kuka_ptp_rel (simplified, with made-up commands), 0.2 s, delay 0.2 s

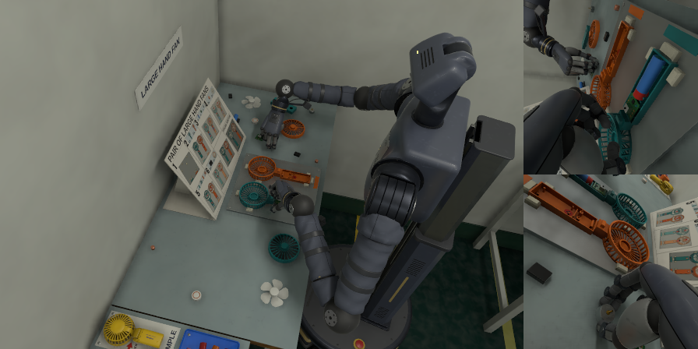R joints 34 37 -35 82 81 -80 -69, 513 -203 17, 0 0 -100, 0 100 0, 17, tips 15 29 124, 24 61 126, 6 61 125, -10 40 64, -21 40 58. L joints -3 36 -33 134 24 -56 -41, 396 93 57, 58 6 -82, -17 98 -5, 10, tips 18 -29 106, 18 -65 108, 6 -43 73, -10 -41 63, -22 -40 57. Torso joints 698. Base. Camera 159 880 1169, 22 -61 -76, -91 -40 6

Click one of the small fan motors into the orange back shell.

R: PTP_REL {A1 1.64, A2 -2.71, A3 -1.67, A4 3.39, A5 -2.13, A6 -0.61, A7 6.41}
R: GRIP(1.9)
R: SET_ring({ring_x 0.1, ring_y -0.2, ring_z -1.8})
L: PTP_REL {A1 -3.79, A2 10.07, A3 5.44, A4 -0.58, A5 8.56, A6 7.91, A7 -1.36}
L: GRIP(9.4)
L: SET_ring({ring_x 0.0, ring_y 1.0, ring_z 0.3})
L: SET_little({little_x 0.9, little_y 1.1, little_z 0.6})
